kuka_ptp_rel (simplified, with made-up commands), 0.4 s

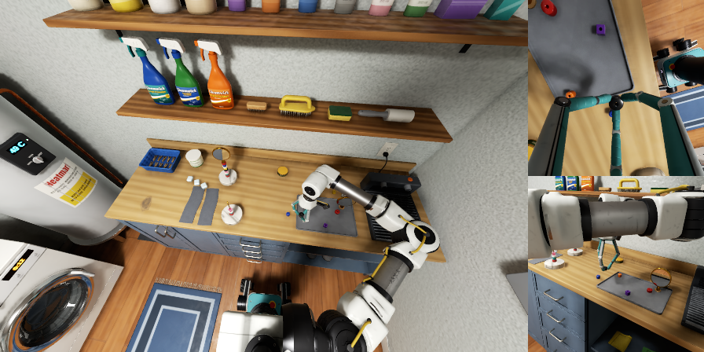R joints 102 50 -93 105 -84 92 106, 490 -169 96, 0 0 -100, -63 78 0, 20, tips 0 -15 198, 14 8 199, -15 9 199. Torso joints 310. Camera 108 -4 965, 58 5 -81, 7 -100 -1

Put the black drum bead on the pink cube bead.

PTP_REL {A1 1.40, A2 -13.29, A3 1.81, A4 -5.40, A5 2.44, A6 1.30, A7 8.10}
GRIP(5.2)
SET_torso({t1 2.0})
